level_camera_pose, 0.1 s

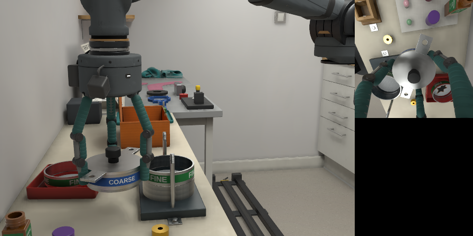R -111 239 614, -1 100 -1, -75 -1 -66, 98. Camera 325, 0 23 97, 100 1 0
R472560404499600499425499434098

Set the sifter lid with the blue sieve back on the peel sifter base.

R481554412499600499442499418091
